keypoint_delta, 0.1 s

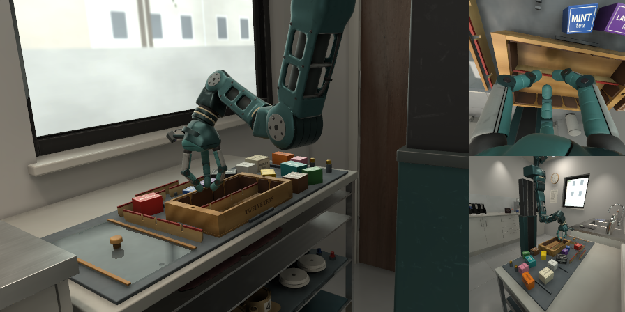R -86 292 974, 4 100 1, 86 -3 51, 22, tips 0 -19 152, 17 10 153, -17 10 152. Base. Camera 381, -1 22 97, 100 6 0

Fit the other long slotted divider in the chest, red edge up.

R453500458497500491495501509t500500500i500500500m500499500 B500500500
